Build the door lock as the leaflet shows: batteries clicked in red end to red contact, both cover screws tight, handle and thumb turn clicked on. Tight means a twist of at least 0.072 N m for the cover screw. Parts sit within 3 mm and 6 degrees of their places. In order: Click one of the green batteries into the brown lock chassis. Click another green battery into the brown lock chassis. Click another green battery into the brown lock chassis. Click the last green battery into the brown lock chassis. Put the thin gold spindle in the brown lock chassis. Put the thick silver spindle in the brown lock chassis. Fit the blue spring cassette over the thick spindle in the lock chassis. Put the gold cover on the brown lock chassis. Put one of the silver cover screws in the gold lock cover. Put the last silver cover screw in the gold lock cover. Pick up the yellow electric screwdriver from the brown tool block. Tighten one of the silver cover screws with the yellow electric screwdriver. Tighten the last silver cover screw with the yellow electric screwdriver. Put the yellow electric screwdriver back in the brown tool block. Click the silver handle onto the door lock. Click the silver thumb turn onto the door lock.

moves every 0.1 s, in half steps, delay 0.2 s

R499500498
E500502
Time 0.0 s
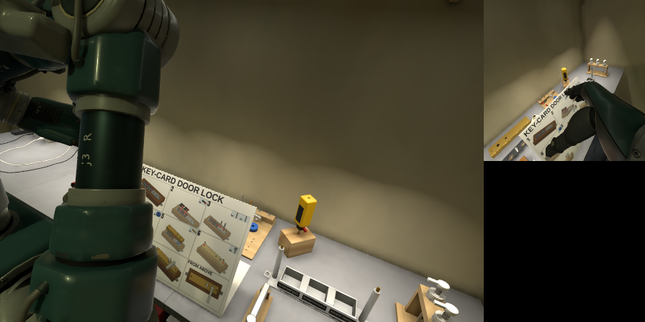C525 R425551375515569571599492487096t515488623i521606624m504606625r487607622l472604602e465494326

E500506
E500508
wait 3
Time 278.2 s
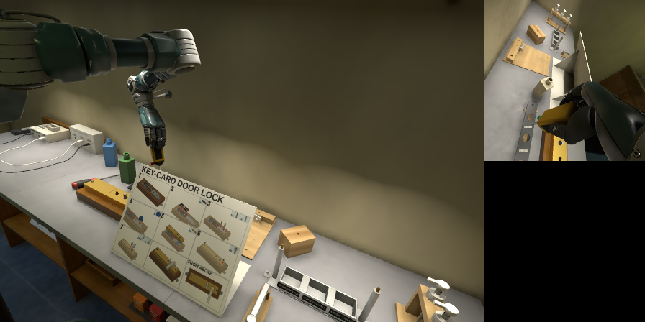C525 R429588462498600501568502427035t523520625i521571626m504569626r487567621l472565609e456504425

R575500498499464499500
R572498498499464499500e538496456
R572498496501464499500
R571500494501464499500
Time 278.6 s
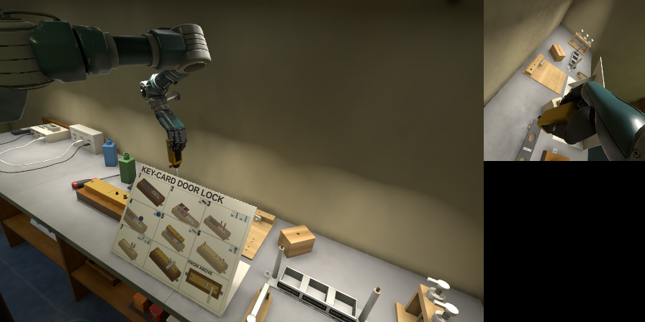C525 R446588462499600500586501449035t523520625i521571626m504569626r487567621l472565609e464501417

R573498491501464499500
R579498491499464499500e539500440
R587498482499466499500e546522423
R597498472500470500500e547518408
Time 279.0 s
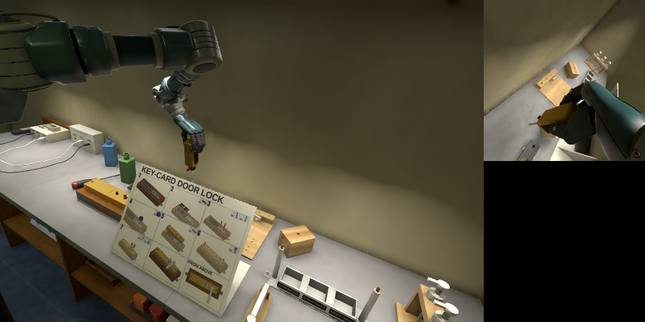C525 R463589461499600500597501475035t523520625i521571626m504569626r487567621l472565609e472500406

R599500463501474501500e539516408
R595496459501478499500e533522405
R593496455501482499500e525518411
R594496457500484500500
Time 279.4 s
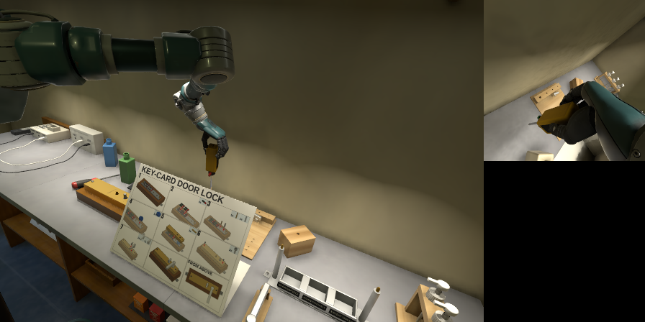C525 R487589454499600500600501499035t523520625i521571626m504569625r487567621l472565609e483505382

R593496458500486500500
R593498458500486500500e509518432
R592498454501484499500e506522432
R592496454500484497500e502514442
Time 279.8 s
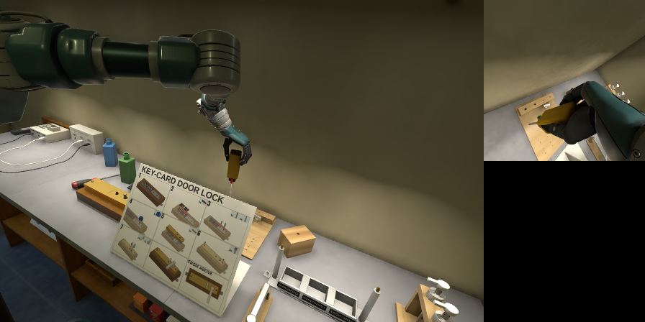C525 R505589446499600500600501509035t523520625i521571626m504569625r487567621l472565609e486506370

R593494455499484499500m500491497r500496499e500508456
R592496454499484499500e499504466
R589496454497484497500
R587494453496484496500
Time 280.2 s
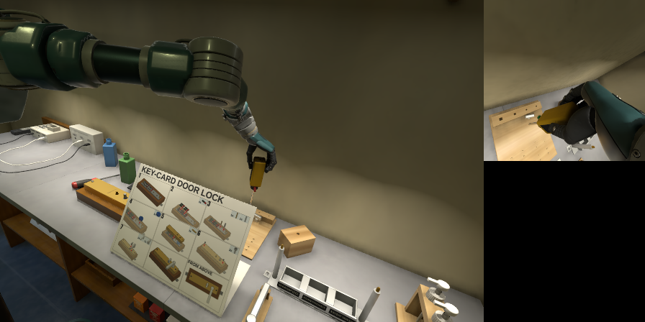C525 R529589435499600498597501523035t523520625i521571626m504569625r487566621l472565609e486509355

R590494450494484497500
R588494448493484496500
R583494451491486495500
R573494453491486495500
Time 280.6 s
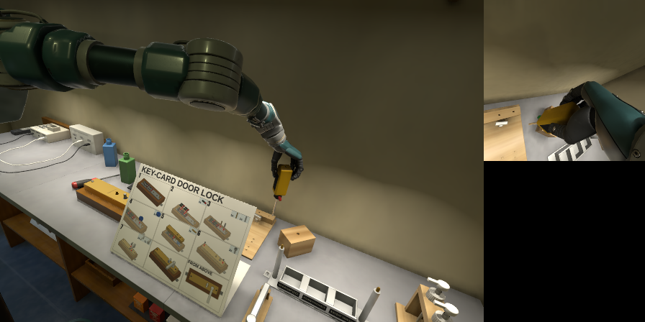C525 R547589426501600495594501533035t524520625i521571626m504569625r487566621l472565609e486509352

R562494462493488496500
R544494473494492497500t497533489m501492498
R523494483497494497500
R505494491
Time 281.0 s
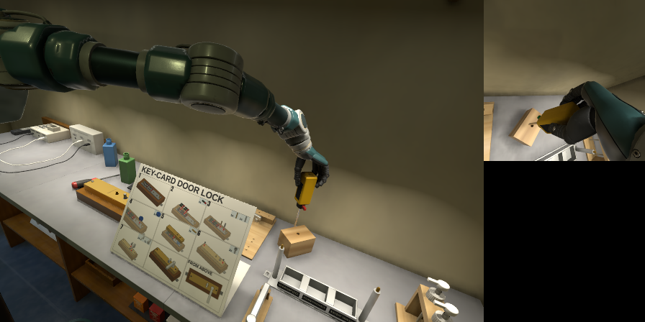C525 R564589417504599489591501542035t524520625i521571626m504569625r487566621l472565609e486511353

hold
R494494497
hold
R493502496499500499500
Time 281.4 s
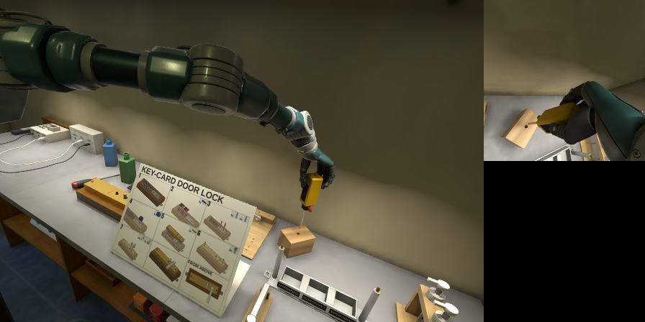C525 R566589416505599489590500544035t523520625i521571626m504569626r487566621l472565609e486511354

R488510495497498497500
R488516492
R491514492
R494510495
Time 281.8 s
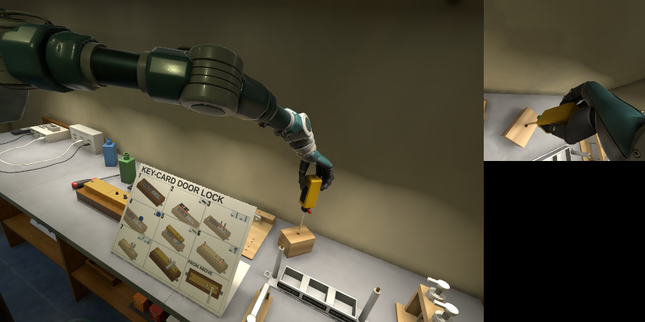C525 R566591415507599488590500544035t523520625i521571626m504569626r487566621l472565609e486512354

hold
hold
hold
hold
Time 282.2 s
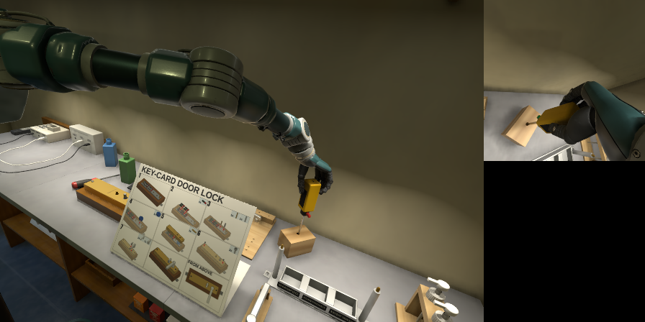C525 R566593414507599487590500544035t523520625i521571626m504569626r487566621l472565609e486513354

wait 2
R491492498
R490490496
hold
Rt497533489r501495498
R493494499
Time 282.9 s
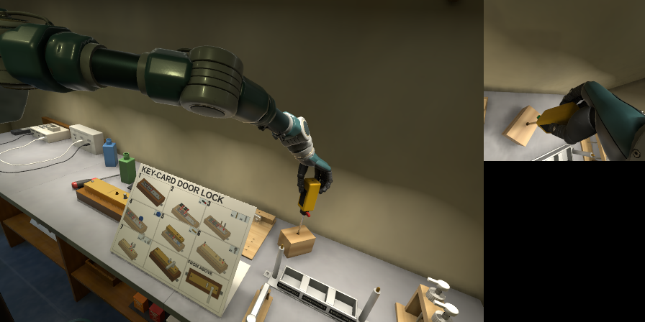C525 R565593414507599488590499544035t523520625i521571626m504569626r487566621l472565609e486512353

hold
hold
R496498499500498500500
R494502500
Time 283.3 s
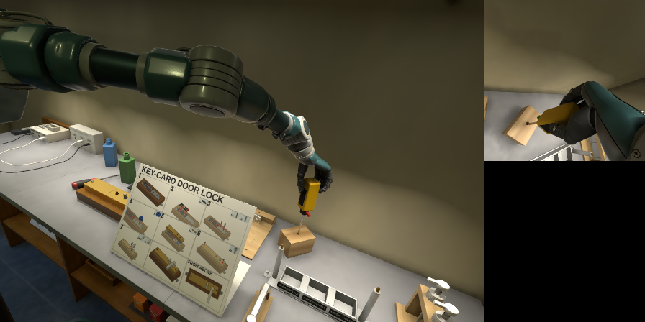C525 R565592414507599488590500544035t523520625i521571626m504569626r487566621l472565609e486512353

R494504500
R494502500
R497502500
R497502500
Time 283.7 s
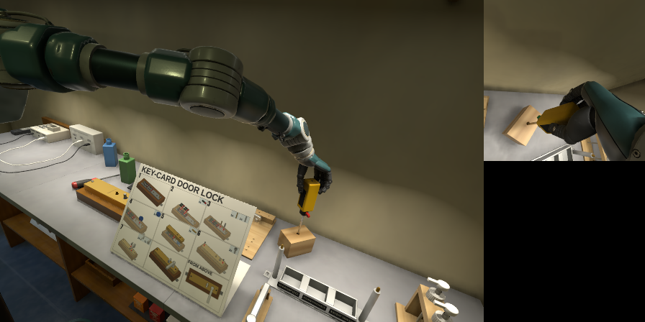C525 R565594414507599488589500545035t523520625i521571626m504569626r487566621l472565609e486513354

R496504499
R494506497500498500500
R494508497
R496506499500500500500
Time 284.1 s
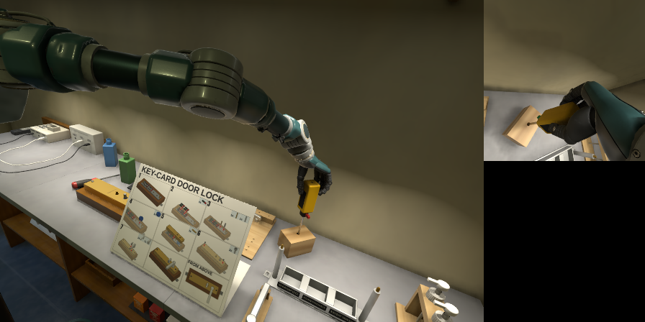C525 R565595415507599488589500545035t523520625i521571626m504569626r487566621l472565609e486513355

R496506499e501502517
R496506499e499502516
Re500504511
hold
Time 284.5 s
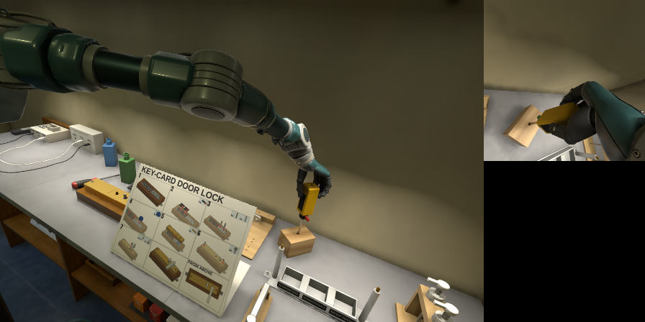C525 R566598414506599488589500546035t523520625i521571626m504569626r487566621l472565609e486514357

R493494499
hold
R494500497
R494516497
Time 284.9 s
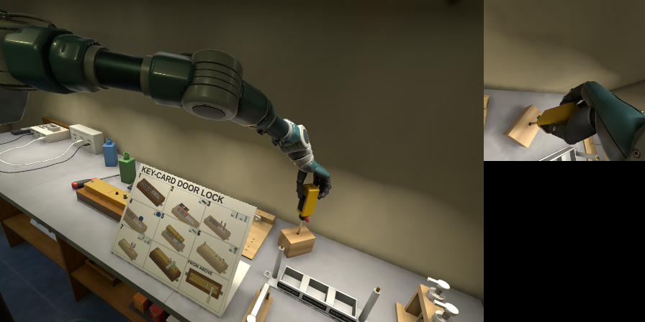C525 R566599414506599488589500546035t523520625i521571626m504569626r487566621l472565609e486514357

R494532500
R494536500
R494534500
R493524499
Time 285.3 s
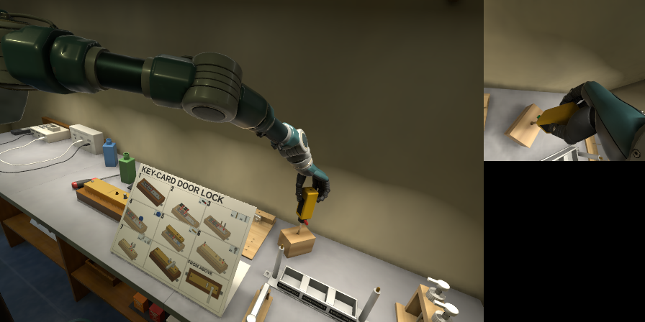C525 R566603414506599488589500546035t523520625i521571626m504569626r487566621l472565609e486515359

R493514499
hold
hold
hold
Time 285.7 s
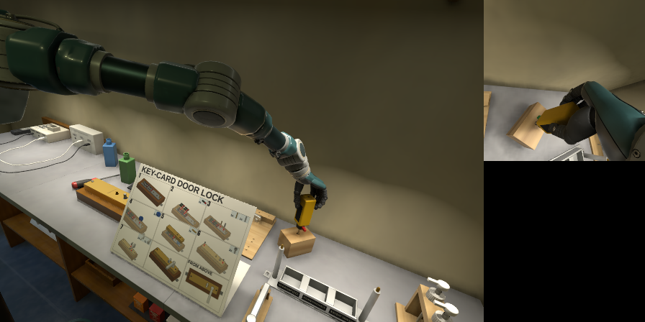C525 R566610415506599488589500545035t523520625i521571626m504569626r487566621l472565609e486519362

R494498497t497525493i500485496m500494498r500497499
Rt499509498i500495499m500498499r500499500
Rt500499500i500501500m500501500r500501500l500501500
Rt500499500i500501500m500501500r500501500l500502500
Rt500499500i500502500m500502500r500502500l500503500
Rt500499500i500502500m500503500r500503500l500503500
Rt498496500i500505500m500506500r500507500l500507500
Rt494492500i500509500m500510500r500512500l500514500
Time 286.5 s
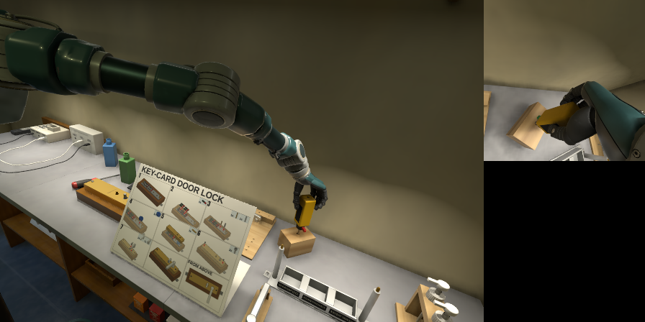C525 R566610415506599488589500545041t524517625i521574626m504572626r487569621l472568609e486519363

Rt494489499i500512499m500513499r500516501l500519500
Rt495490499i500511499m500513499r501515501l501514500
Rt497494500
Rt498497500
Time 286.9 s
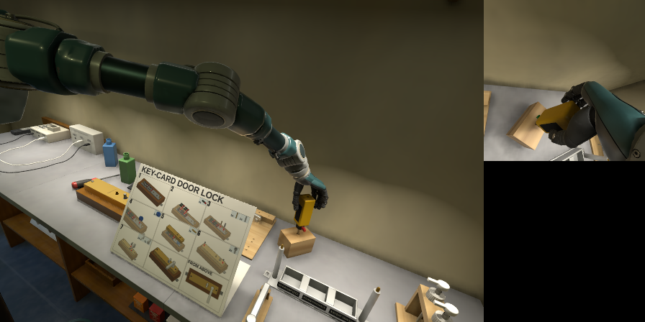C525 R566610415506599488589500545061t518508624i521585626m504584625r487583622l472586609e486519363

Rm500501500l500502500
Rt499500500
R493494499l500502499
R492474500
R490452502
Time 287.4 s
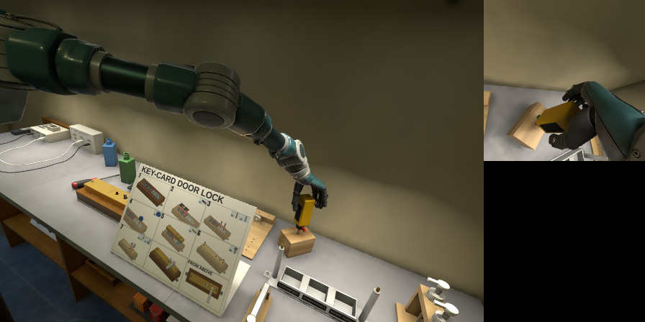C525 R566610415506599488589500545071t516504624i521589625m504590625r488590622l473590609e486519362

R490430502501500499500
R486422506501502499500
R460438523503504500500
R432464541506504500500
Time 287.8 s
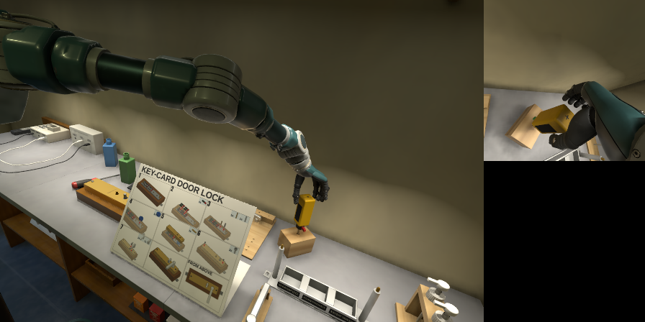C525 R565601415507599488589499545071t515504624i521589625m504590625r488590622l473588609e486515358

R416482553508504500500
R409492555508506500500
R407496553508506500500
R407494553510506501500
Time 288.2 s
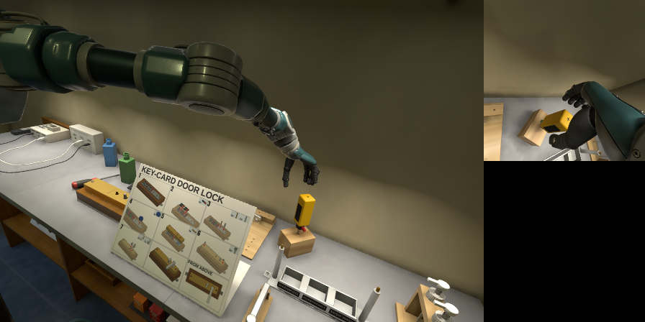C525 R551591425507599493591496542071t515504624i521589625m504590625r488590622l473588609e486511351

R407496550510506501500
R406496549510504501500
R404494548510504501500
R403494546511504500500t500504500i500496500m500497500r500498500l499500500
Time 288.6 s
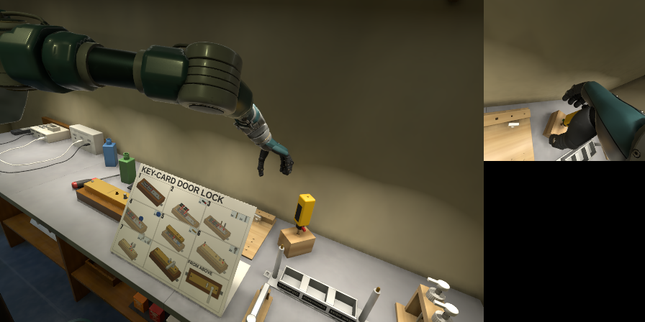C525 R531590437508600500593493537071t515504624i521589625m504590625r488590622l473588609e486511353

R403494546510504498500t500506500i500494500m500492500r500492500l499498500
R403496544510504498500t500506500i500494500m500495500r500490500l499499500
R403494544511502500500t500505500i500494500m500495500r500496500l499501499
R403496541511502500500t500505500m500496500r500497500e499500548
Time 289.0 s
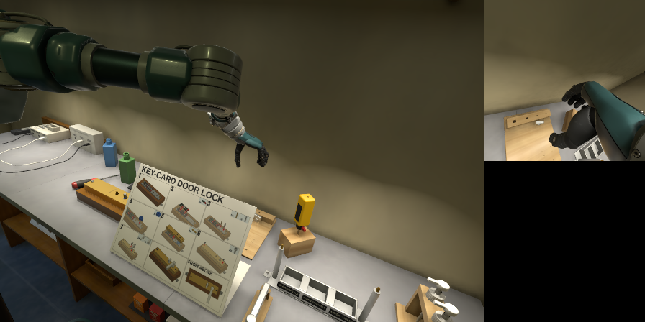C525 R513589446508599506593490534064t515507624i521586625m504586625r488587622l473585610e486512357

R403496541511504500500t500504500i500498500m500499500l499499498
R401494542511504500500t500515499i500493500m500496500
R400494541513502501500t500502500i500498500m500499500l500503498
R400494538513502501500t500510499i500494500m500495500l500501499
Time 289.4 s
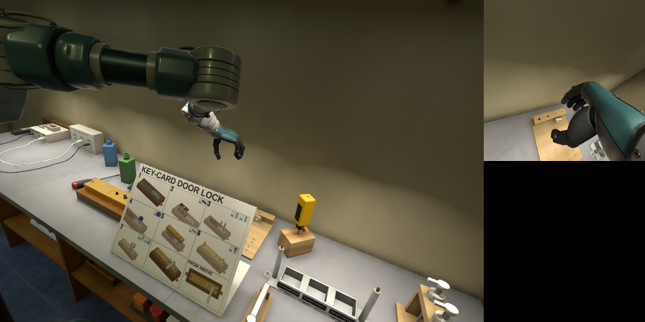C525 R490588457510598516594486530052t516514624i521580625m504581625r488580622l473582611e486513370

R400492535513502501500t499494500i500503500m500501500
R398492534514502499500m500501500e482510570
R398490531516502501500e479512567
R398490528516502504500e476516565
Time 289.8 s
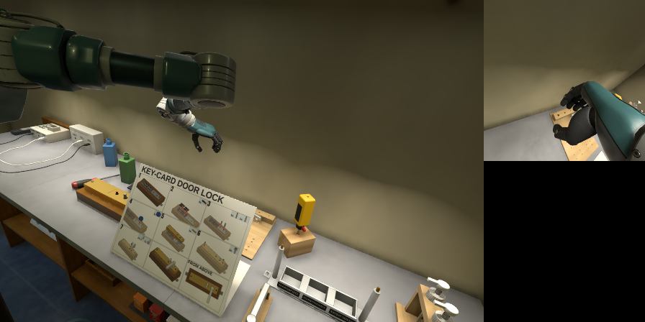C525 R471587464509597524595484527040t515521624i521575625m504578625r488580622l473583609e484515381

R396490524516502504500e473518565
R395488523517500502500e469518566
R395488523519500503500e460508572
R396488521517502505500e451484583
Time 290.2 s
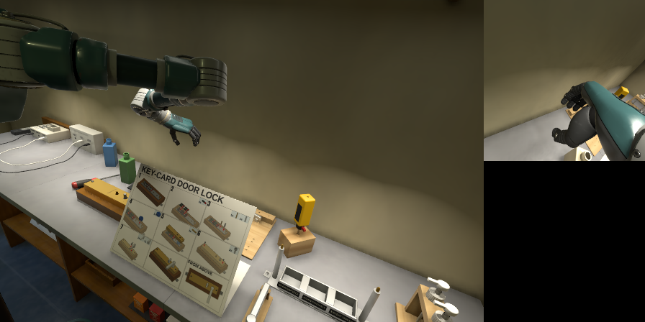C525 R449585471509593535596482524050t514515624i521579625m504580625r488580622l473582609e478518396

R398486523517502505500e440466589
R399486521519500503500e430460588
R406488519516500504500e428462578
R417490516513500504500e432470565
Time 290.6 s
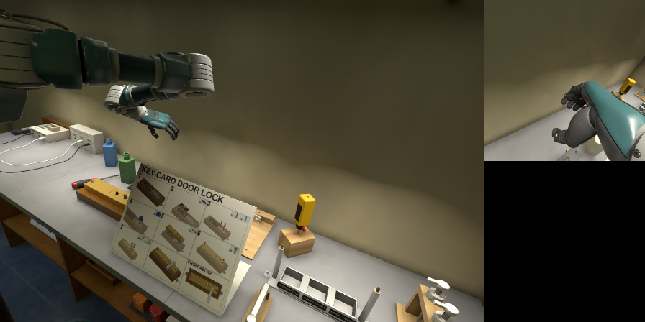C525 R427582476506588547596483520050t514515624i521579625m504580625r488580622l473582609e467516414

R438492511511500502500e440472548
R459494506507500501500e457474531
R479496502e478484515
R492498500
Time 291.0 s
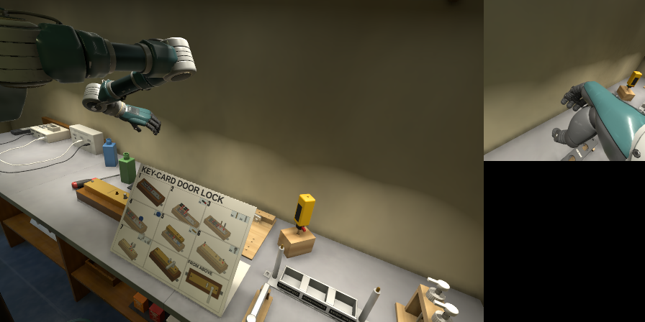C525 R410580481504583556597483518050t514515624i521579625m504580625r488580622l473582609e452509429

hold
hold
hold
R496498499
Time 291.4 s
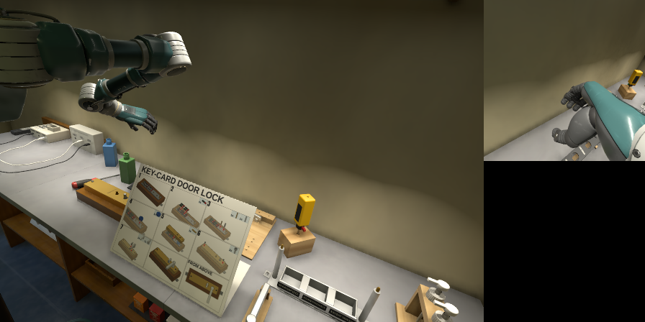C525 R407580481504582557597483518050t514515624i521579625m504580625r488580622l473582609e449507431

hold
R499500499
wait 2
R497498500
hold
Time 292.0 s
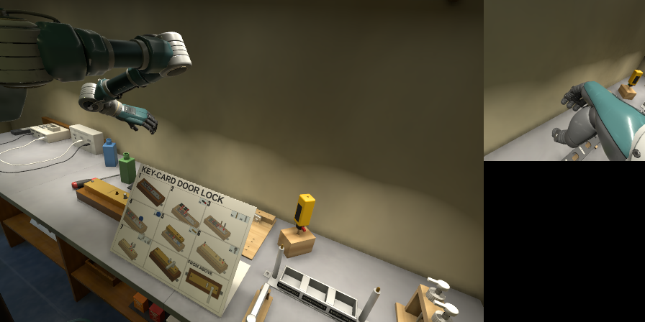C525 R407580481504582557597483518050t514515624i521579625m504580625r488580622l473582609e449507431

B500499500
B500497500
B499493500
B498488500
B498484500
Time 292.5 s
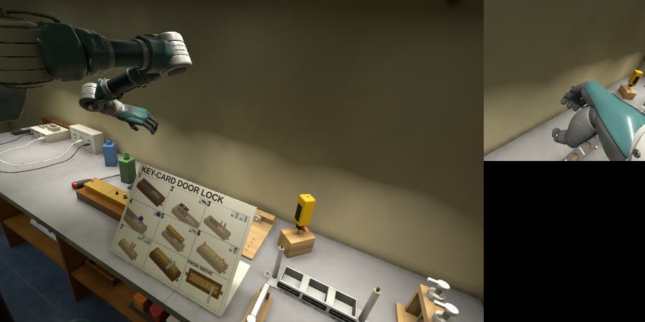C525 R408579481504582557597483518050t514515624i521579625m504580625r488580622l473582609e449507431

B498481500
B497477499
B497473499
B496470500
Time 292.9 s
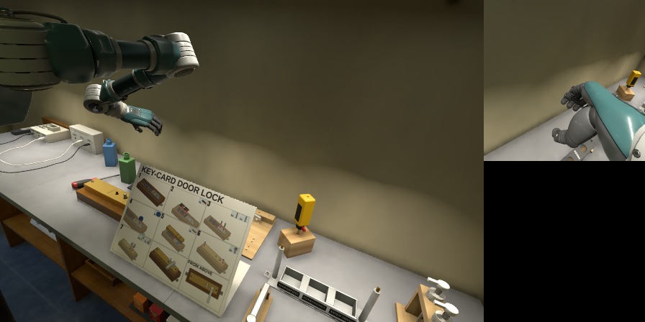C525 R415579476504582557597483518050t514515624i521579625m504580625r488580622l473582609e457507426

B496467500
R497500497 B495464500
B495461500
B495458500
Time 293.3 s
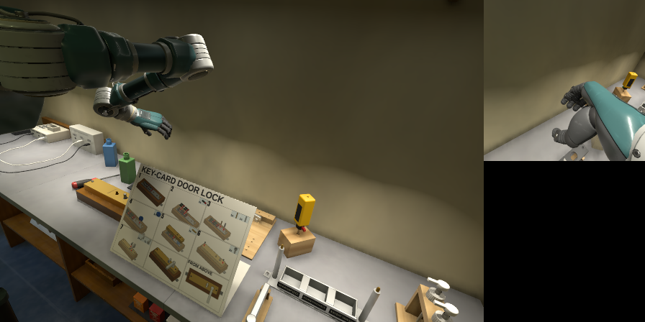C525 R426579470504582557597483518050t514515624i521579625m504580625r488580622l473582609e466507420

B495456499
B494453499
B494451500
B494449500
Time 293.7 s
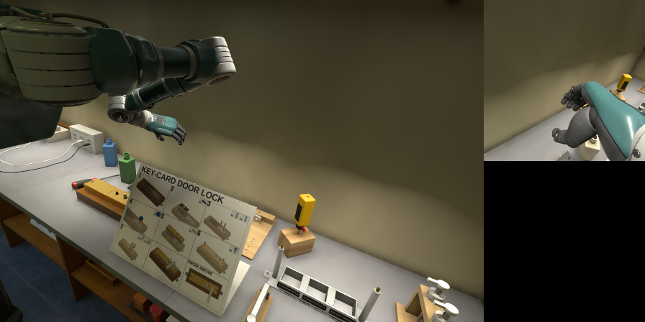C525 R442579460504582557597483518050t514515624i521579625m504580625r488580622l473582609e481507411

B494447499
B493445499
B493444500
B493443500
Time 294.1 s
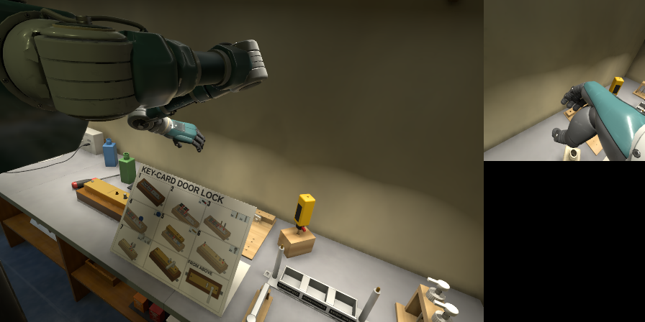C525 R462579448504582557597483518050t514515624i521579625m504580625r488580622l473582609e501507399

B493442499
B492442499
B492442500
B493441500
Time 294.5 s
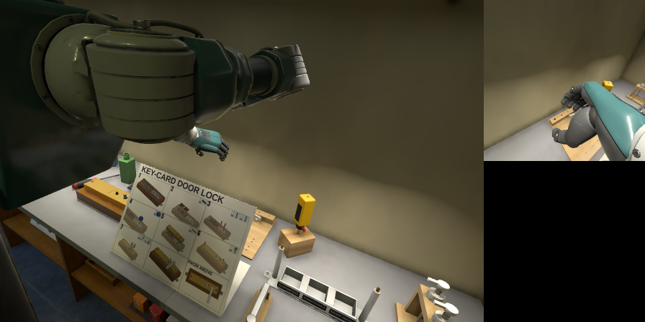C525 R486580432504582557597483518050t514515624i521579625m504580625r488580622l473582609e527507382

B493441499
B493442499
B493443500
B493444500
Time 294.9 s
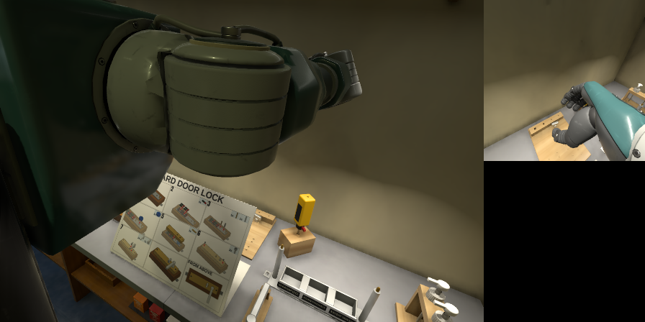C525 R506579420504582557597483517050t514515624i521579625m504580625r488580622l473582609e544507372

B493445500
B493447499
B494449499
B494451499
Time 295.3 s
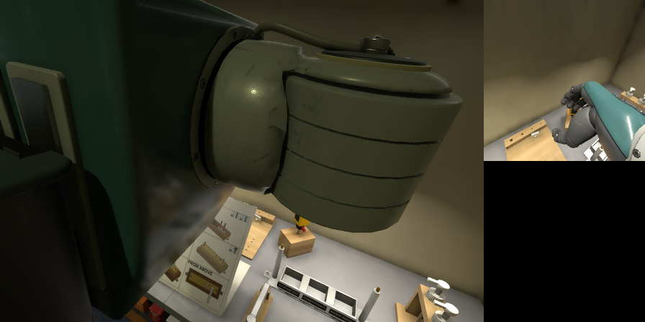C525 R527579407504582557597483517050t514515624i521579625m504580625r488580622l473582609e565507359

B494452500
B495455500
B495458500
B495461500
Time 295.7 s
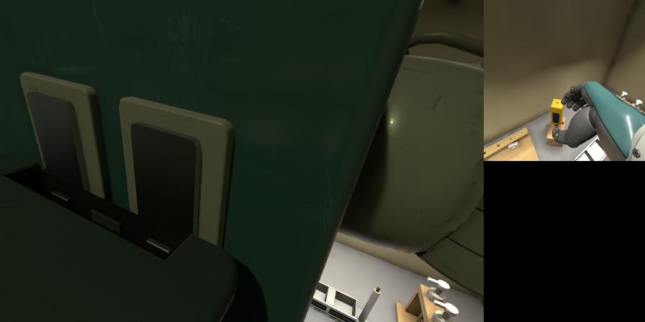C525 R545579396504582557597483517050t514515624i521579625m504580625r488580622l473582609e584507347

B495463500
B496466499
B496470499
B497473500
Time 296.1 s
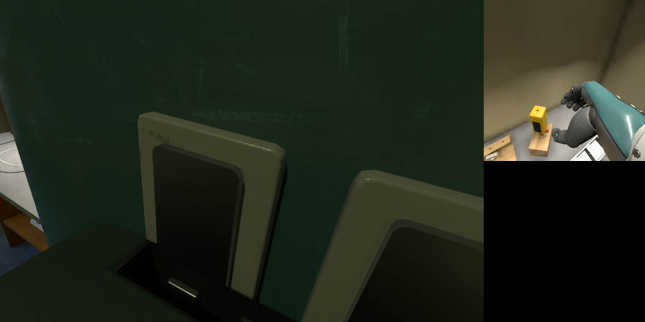C525 R561579386504582557597483517050t514515624i521579625m504580625r488580622l473582609e602507335

B497477500
B498481500
B498484500
B499488500
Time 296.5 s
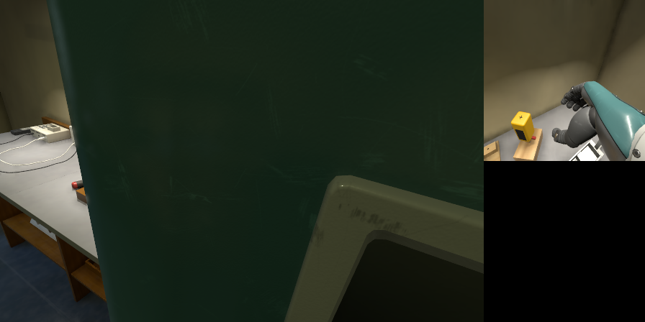C525 R570579380504582557597483517050t514515624i521579625m504580625r488580622l473582609e611507330

B499492500
B499496500
hold
hold
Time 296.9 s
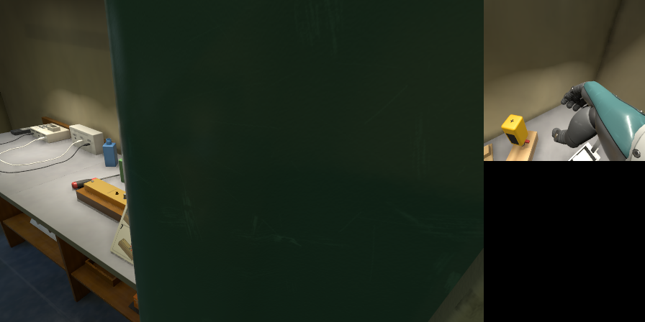C525 R574579378504582557597483517050t514515624i521579625m504580625r488580622l473582609e614507328

hold
hold
hold
R494500497496494496500t501505500i500495500m500495500r500495500l500494500
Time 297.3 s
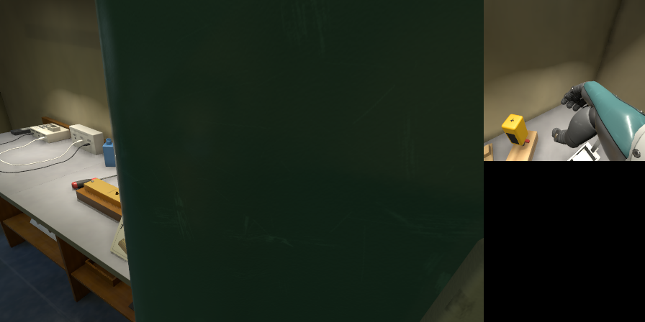C525 R573579378504582557597483517050t514515624i521579625m504580625r488580622l473582609e614507328

R487502496490488493500
R483504495485482489500i500495500m500495500r500494500l500494500
R483506495482478487500t500499500i500500501m500500501
R481506494481476488500t500507499i500496499m500498499
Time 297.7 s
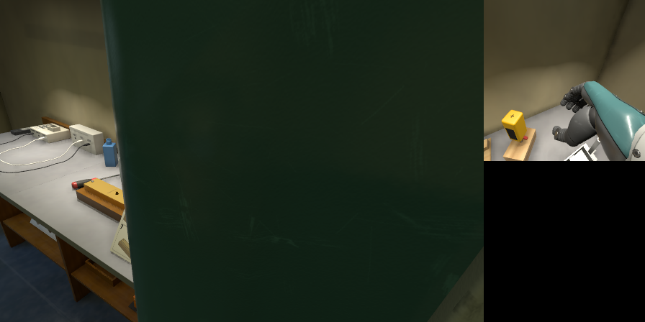C525 R572580377504586552594480526040t515519624i521574625m504575625r488575622l472576609e613505328

R481506494480474490500t500500501i500498500m500498500
R480506495478472488500t500505500i500496499
R478508494477472490500t501513497i500492498m500495499e503496497
R478508494478472491500t500500501i500501500m500499500e515506492
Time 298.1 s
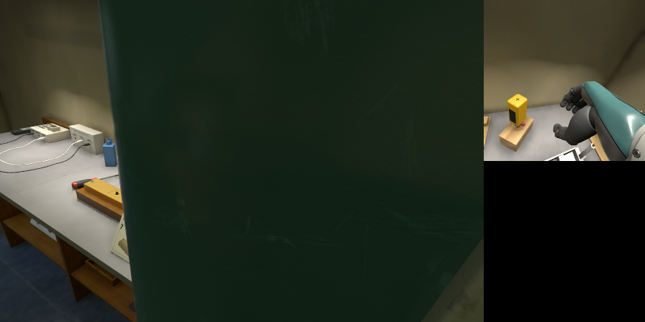C525 R568582376503592539585478547036t515521624i521572625m504573625r488573622l472575609e611501329

R481508494480472493500t500496501m500501500e512502492
R481508494481470494500e505492494
R480510493483470495500e510500492
R478510491484468494500e518514489
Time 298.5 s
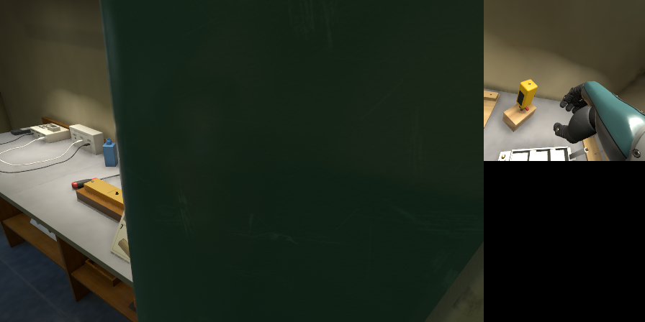C525 R565584374502597526573481565034t515523624i521572625m504572625r488573622l472575609e613501328

R478512488486466495500
R478514486487466496500
R477514484490466496500
R475516486493466496500
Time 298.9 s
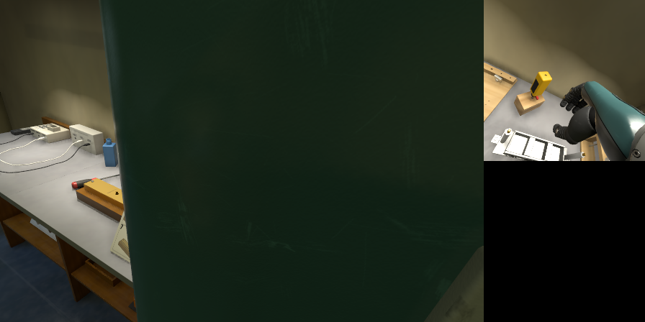C525 R561587372501599515554487583036t515522624i521572625m504573625r488573622l472575609e616502326

R477518484493466496500
R476520481494464497500
R476518481496464499500
R476518481494464497500
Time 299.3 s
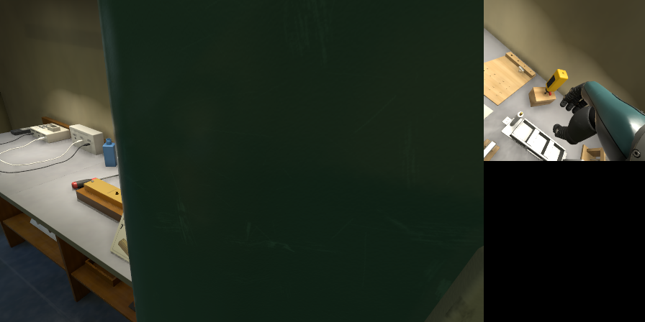C525 R555591368501600508527492596036t515522624i521572625m504573625r488573622l472575609e616501325

R474518482494464497500
R474520482496464499500e511512494
R474520482496464499500e522528488
R476522481496464499500e525536485
